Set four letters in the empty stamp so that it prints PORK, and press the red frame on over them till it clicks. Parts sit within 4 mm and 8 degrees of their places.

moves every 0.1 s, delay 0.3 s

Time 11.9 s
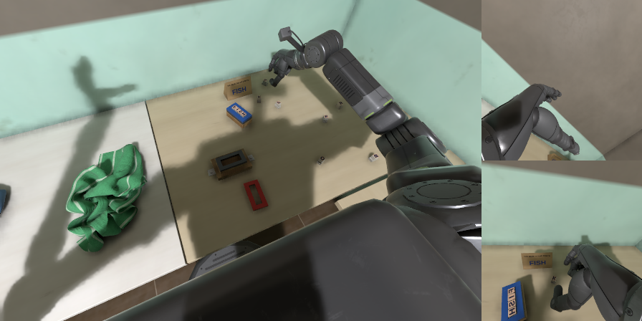C559 R527611406454589502501499600027t516518606i516575608m506544574r490540566l479539560e593588318 L401525300569492572572511432096t515512623i521394624m504394625r487393622l472396602e385599208 E477557

R498524508500500496500t501500500
R499517505t501506498i502491497m500500498r500500498l500500498
R500511503t501500500i500499500m500499500r499500500l501500500
R500505501t500500501i500502501m500500501r500500501
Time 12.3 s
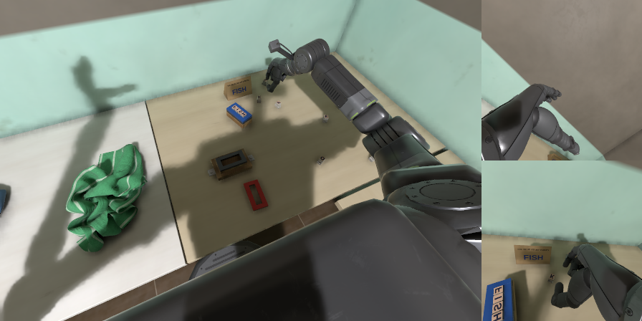C559 R527622410461592499499500600020t516522607i517571608m506544574r490540566l479539560e588590320 L401525300569492572572511432096t515512623i521394624m504394625r487393622l472396602e385599208 E477557

R500501500t500498501m500500501r500500501l500500501
hold
hold
hold
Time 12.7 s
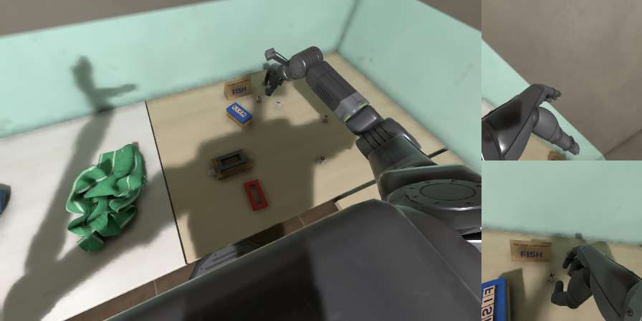C559 R527627411462593500499500600018t517523607i517569608m506543574r490540566l479539560e586591320 L401525300569492572572511432096t515512623i521394624m504394625r487393622l472396602e385599208 E477557

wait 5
R501498499
hold
hold
hold
R498508503
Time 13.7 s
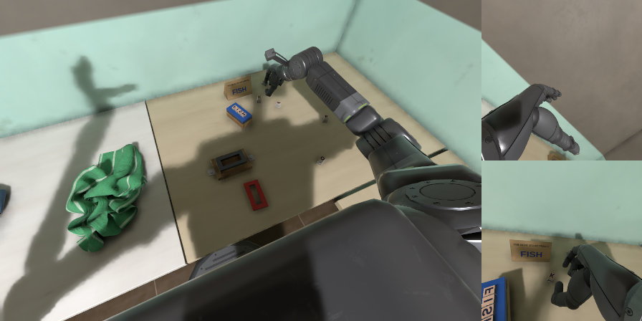C559 R527626411462593500500500600019t517523607i517570608m506543574r490540566l478539560e587591320 L401525300569492572572511432096t515512623i521394624m504394625r487393622l472396602e385599208 E477557

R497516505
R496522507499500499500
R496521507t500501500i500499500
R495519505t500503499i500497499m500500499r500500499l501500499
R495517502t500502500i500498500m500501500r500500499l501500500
